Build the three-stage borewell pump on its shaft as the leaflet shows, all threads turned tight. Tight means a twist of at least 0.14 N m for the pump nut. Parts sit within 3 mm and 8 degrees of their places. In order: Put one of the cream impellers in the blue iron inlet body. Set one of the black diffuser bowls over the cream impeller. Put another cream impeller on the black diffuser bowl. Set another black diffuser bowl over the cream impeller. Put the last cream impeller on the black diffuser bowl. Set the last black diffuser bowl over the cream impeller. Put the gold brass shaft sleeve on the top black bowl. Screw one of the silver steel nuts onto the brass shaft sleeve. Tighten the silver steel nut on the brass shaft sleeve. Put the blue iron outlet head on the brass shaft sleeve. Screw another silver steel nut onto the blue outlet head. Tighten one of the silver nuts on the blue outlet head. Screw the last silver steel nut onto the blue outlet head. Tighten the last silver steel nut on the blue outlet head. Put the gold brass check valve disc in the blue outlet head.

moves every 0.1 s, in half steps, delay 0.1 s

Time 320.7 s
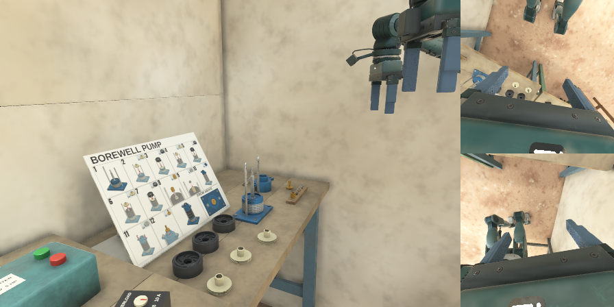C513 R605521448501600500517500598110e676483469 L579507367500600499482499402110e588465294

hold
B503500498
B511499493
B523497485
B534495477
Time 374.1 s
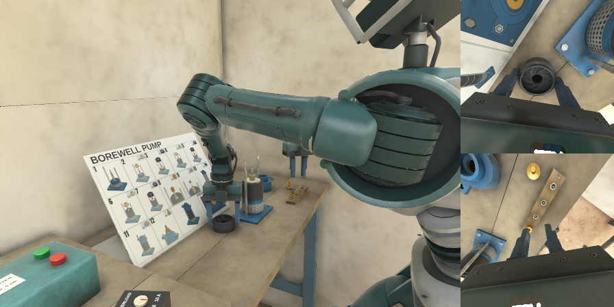C513 R563584502500600500598500522031e636523510 L494603447500600500600500491070e488508383

L500500500500500500490
L500494500500500500490
L500468500
L502438502
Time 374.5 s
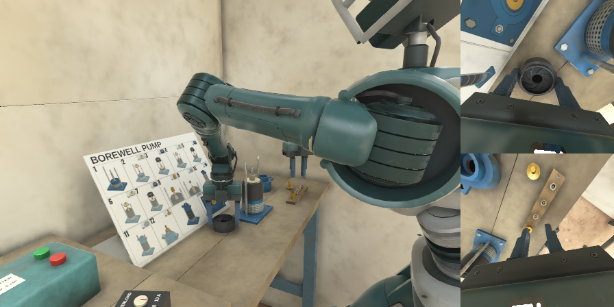C513 R563584502500600500598500521031e636523510 L494602447500600500600500490070e488508383

L503410503500502500500
L505394503
L505388505500504500500
L510390508
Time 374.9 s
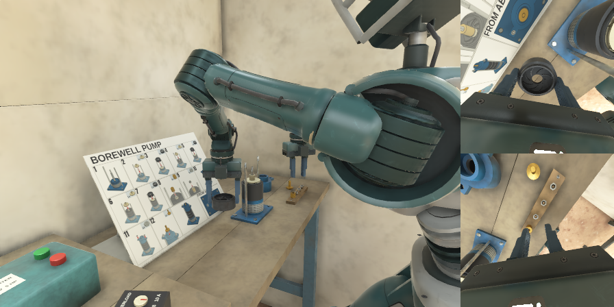C513 R563584502500600500598500521031e636523510 L494583448500600501599500489070e489498380

L514392513498502500500e521448496
L517392518498502500500
L525396526500504500500
L534402532
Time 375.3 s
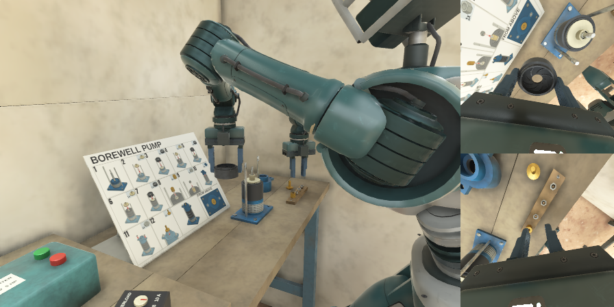C513 R563584502500600500598500521031e636523510 L497560451500600500599500487070e492487378

L546414544500502500500
L557434559500502500500
L565476569500504500500
L565516569
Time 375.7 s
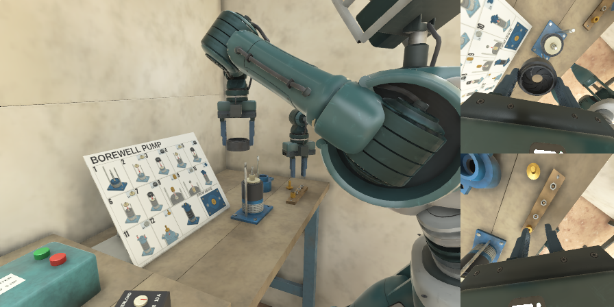C513 R563584502500600500598500521031e636523510 L509544463500600500599500485070e504483388

L550546554500502500500
L530556533500502500500
L511540515
L503514505
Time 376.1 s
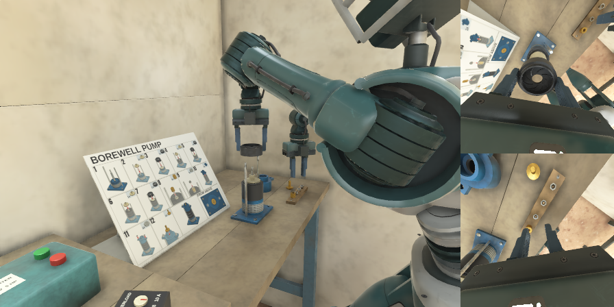C513 R563584502500600500598500522031e636523510 L517553471500600499599500483070e509488396

hold
hold
hold
hold
L500518498e502498500
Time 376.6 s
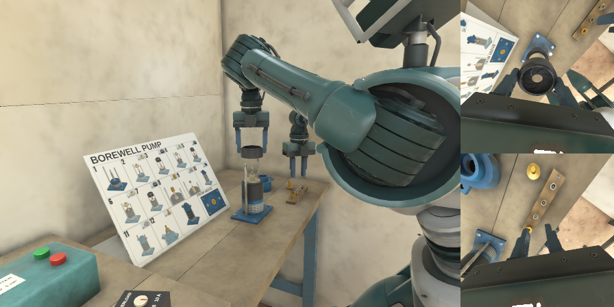C513 R563584502500600500598500522031e636523510 L517554471500600500599500483070e509489397

L500540498502500502500e500504502
L500560500502500511500e501512506
L500570500503500515500
L502566500503500515500
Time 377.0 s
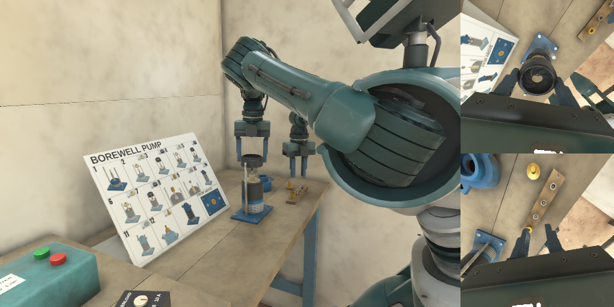C513 R563584502500600500598500521031e636523510 L517563471495600501599505483070e509491397

L500552500501500513500e498524510
L500528500500500508500e495520505
hold
hold
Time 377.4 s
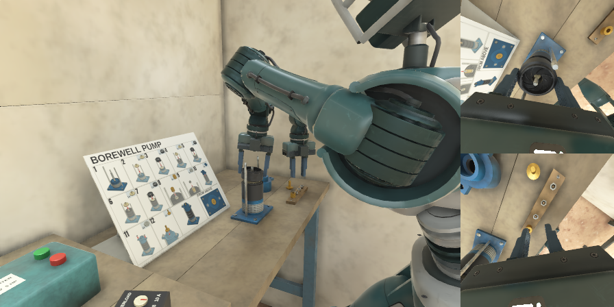C513 R563584502500600500598500522031e636523510 L517572471488599502598512483070e509495399

hold
L500504500
L500508500e494512501
L498508502e490516500
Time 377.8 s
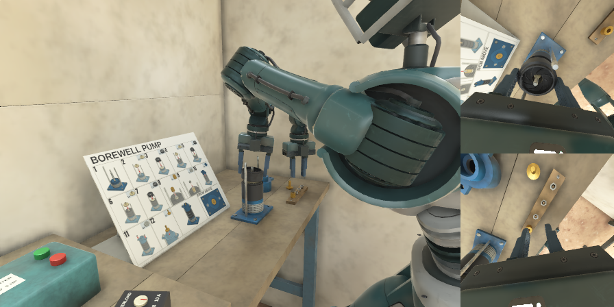C513 R563584502500600500598500521031e636523510 L517573471488599502598512483070e508496399

L494504501e488516498
L494504501499500496500
L498504500498500489500
L500504500499500485500
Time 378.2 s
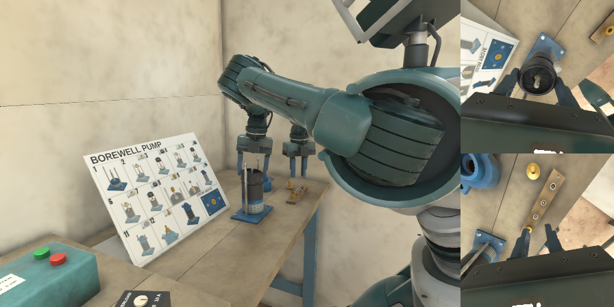C513 R563584502500600500598500521031e636523510 L517573471491600501598510483070e507498399

L500506500499500485500
L502510500498500489500
L502512500
L502508500500500498500
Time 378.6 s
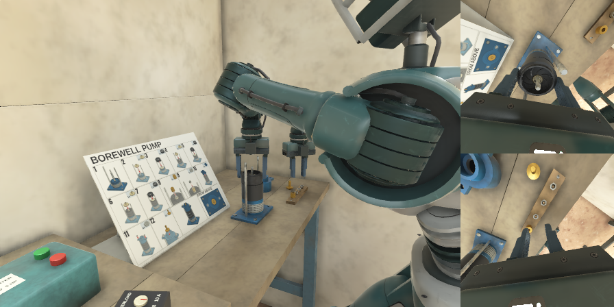C513 R563584502500600500598500522031e636523510 L517575471500600500599500483070e504502399

L500504500
hold
hold
L500502500500500500511
hold
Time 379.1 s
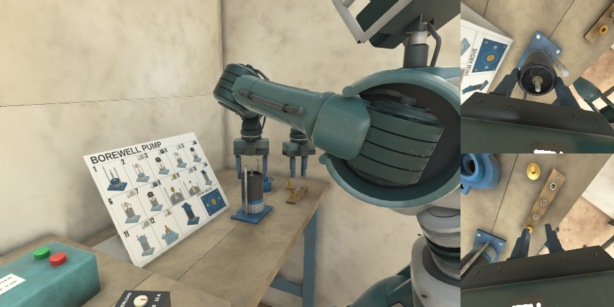C513 R563584502500600500598500521031e636523510 L517576471500600500599500483073e504502399

hold
hold
R491506492 L502484500
R475516474 L500454500
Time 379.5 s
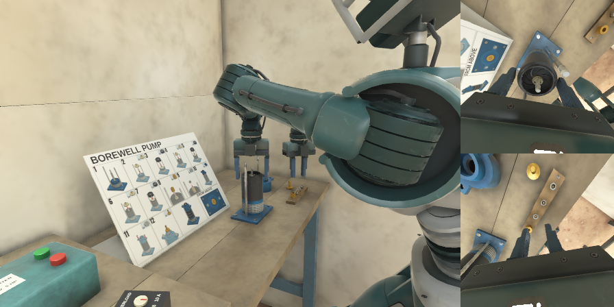C513 R562585501500600500598500521031e635523510 L517575471500600500599500483081e504502398

R467530464e456504513 L497426493500496500500
R468542467e459510510 L492412482500492500500
R476536479e470508508 L480430461500482500500
R490520488e483504503 L463468433500472500500
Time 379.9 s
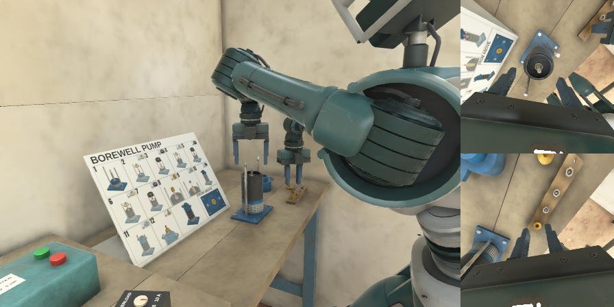C513 R556592495501600500598499521031e627525513 L515559467500600501599500490081e502493393

Re500504500 L449504412498468500500
L447520405500466500500
L448532407500464500500
L450538410498464498500
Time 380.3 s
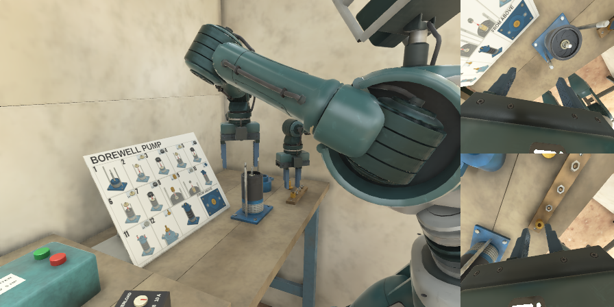C513 R556593495500600500598500521031e626526513 L504562448499600501599500515081e491487376

L449542412498464498500
L451546412498466500500e472498429
L453550414500466500500
L454556419500466500500
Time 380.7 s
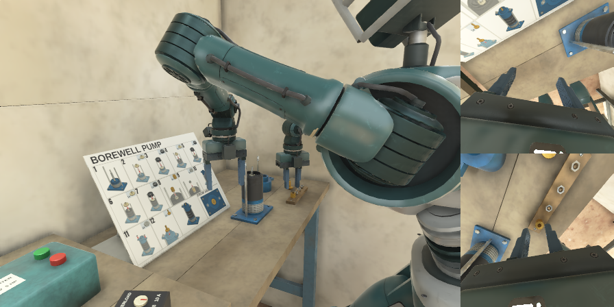C513 R556593495500600500598500521031e626526513 L495570432500600500593500536081e485487364

L462562431500466500500
L472564449498472500500
L484548470498482500500
L492524488
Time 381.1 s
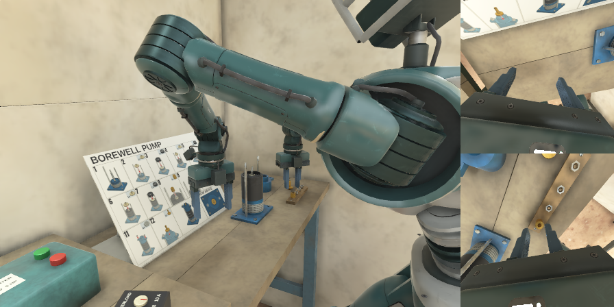C513 R556593495500600500598500521031e626526513 L487583419500600500583500556081e481491354

L498506498500498502500
hold
L500498500500500500500
R502508500
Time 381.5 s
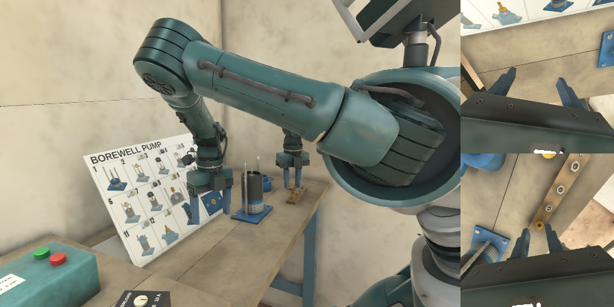C513 R556593495500600500598500521031e626526513 L487585418500600500582500558081e480492353

R508526502500500502500
R510538502
R504538499
R498526500
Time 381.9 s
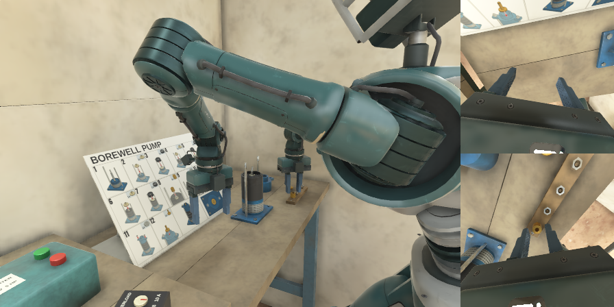C513 R557598495500600500598500521031e628527512 L487584418500600500582500558081e480492353

R500514500
R500506500
hold
R500500500
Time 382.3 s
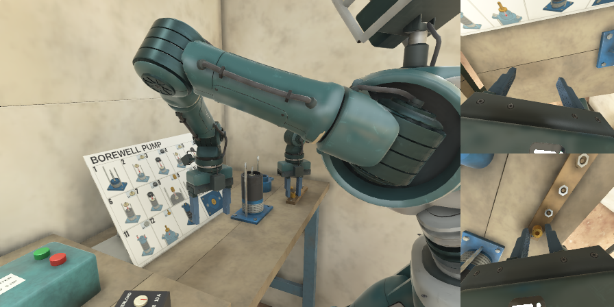C513 R557601495500600500598500521031e627528512 L487584418500600500582500558081e480492353

R500500500500500500469
hold
R500500500
hold
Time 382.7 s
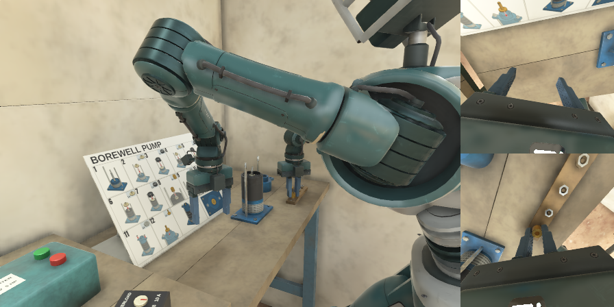C513 R557601495500600500598500521018e627528512 L487584418500600500582500558081e480492353

R500494500
R500472500
R498444500500502500500
R493418496500506500500
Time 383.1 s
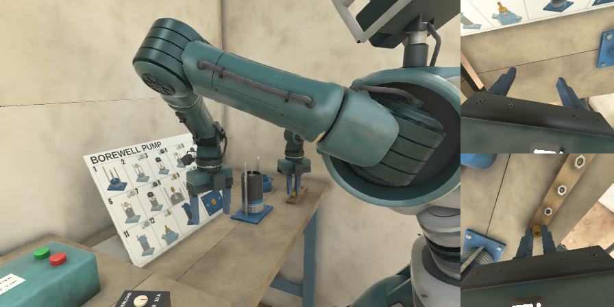C513 R557595495499600500598501521017e628527512 L487584418500600500582500558081e480492353

R486404489500508500500
R477402483500508498500e472472506 Le500500500
R468404479500508498500
R455410472500508500500
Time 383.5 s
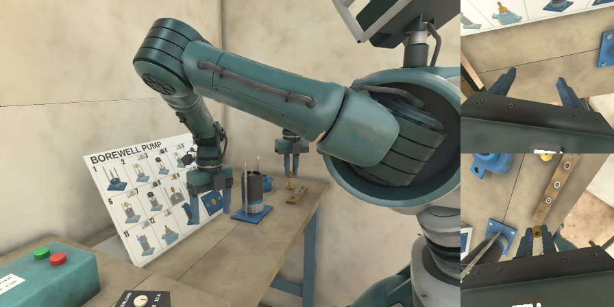C513 R553578492500600500599500516017e625523513 L487584418500600500582500558081e480492353

R448416466500508500500
R439426460500508500500
R431434457500508500500
R424446453500508500500
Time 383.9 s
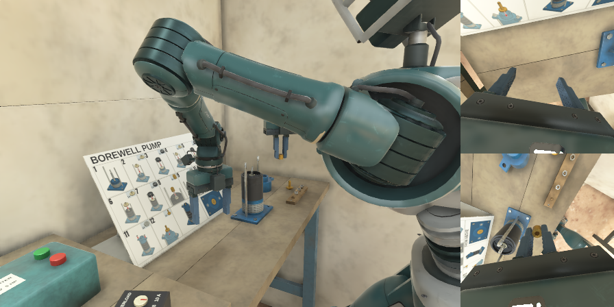C513 R539559484500600500600500509017e606517514 L487584418500600500582500558081e480492353

R421458450500508500500
R415478447500508502500e401476473
R417500448500508502500
R438528462500506502500
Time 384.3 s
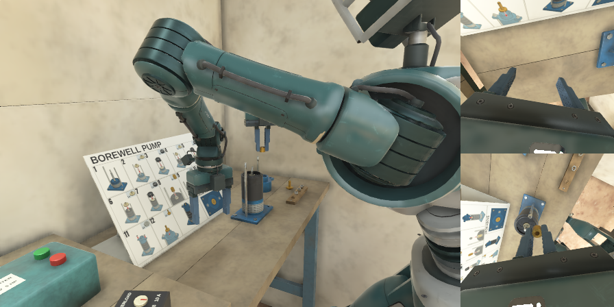C513 R524553475500600500600500504017e590513511 L487584418500600500582500558081e480492353

R462548478500506502500
R484538490
hold
hold
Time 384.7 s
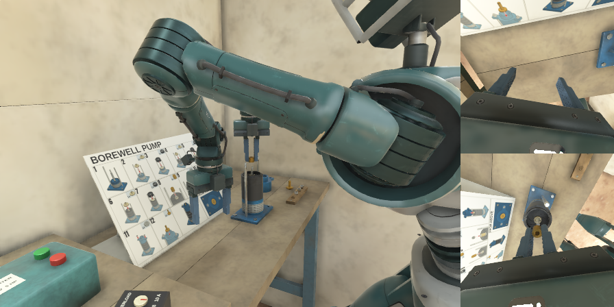C513 R516560471500600500600500501017e580515508 L487584418500600500582500558081e480492353

hold
R500504502
R502510502
R503514503
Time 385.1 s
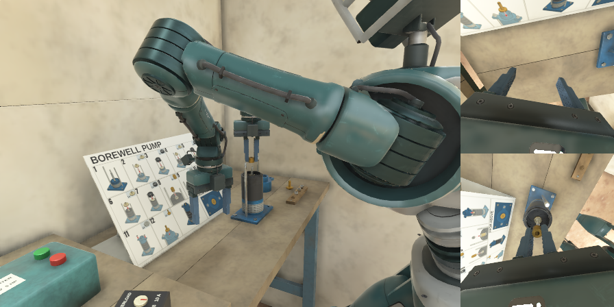C513 R517561471500600500600500501017e580515508 L487584418500600500582500558081e480492353

R503514503
R502514502
R500516502
R500522500
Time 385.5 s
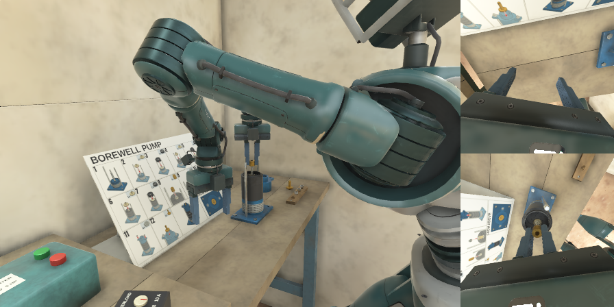C513 R517564472500600500600500501017e581517508 L487584418500600500582500558081e480492353

R500528500
R500532500
R500530500
R500518500
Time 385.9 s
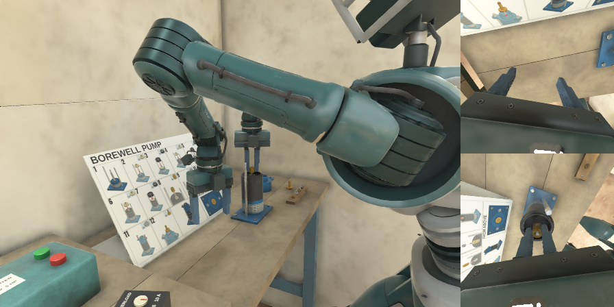C513 R517571472500600500600500501017e581520508 L487584418500600500582500558081e480492353

hold
R500502500
hold
R500502500500500500510
hold
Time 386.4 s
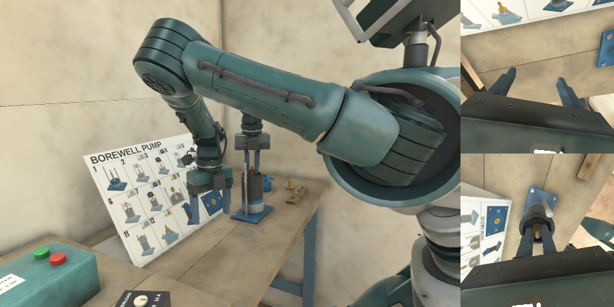C513 R517571472500600500600500501018e581520508 L487584418500600500582500558081e480492353

hold
hold
R500494500
R500468500
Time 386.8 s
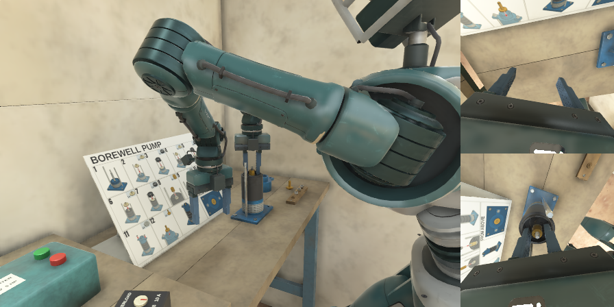C513 R517572472500600500600500501027e581520508 L487584418500600500582500558081e480492353

R503440503
R519424514
R539426529500500498494
R561458548
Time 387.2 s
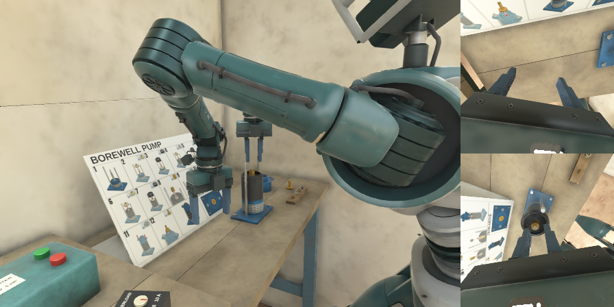C513 R521557475500600500600500501026e585514510 L487584418500600500582500558081e480492353

R577496561
R586528567
R582542565e609514517
R579552562
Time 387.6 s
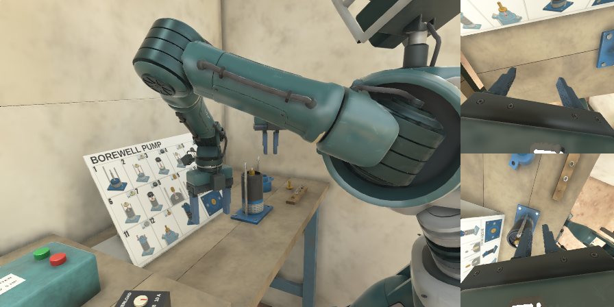C513 R538561487500600500600500501021e606517514 L487584418500600500582500558081e480492353

R573560559 L500500500
R570570556
R565576551
R556584543
